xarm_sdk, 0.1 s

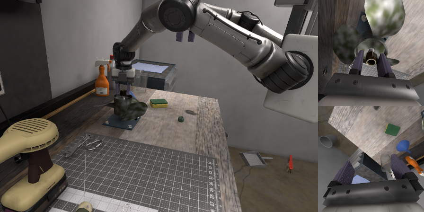R 613 22 379, 0 0 -100, 0 100 0, 94. L 570 465 153, 0 0 -100, -65 -76 0, 36. Camera -118 933 438, 64 -66 -38, -69 -72 9
right.set_servo_cartesian([612.8, 22.4, 379.4, -180.0, 0.0, -180.0])
right.set_gripper_position(850)
left.set_servo_cartesian([570.5, 464.8, 153.5, 179.9, 0.0, -40.6])
left.set_gripper_position(327)

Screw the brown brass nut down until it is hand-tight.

right.set_servo_cartesian([612.7, 22.4, 379.3, -180.0, 0.0, -180.0])
left.set_servo_cartesian([570.5, 464.8, 153.5, 179.9, 0.0, -40.7])
left.set_gripper_position(191)
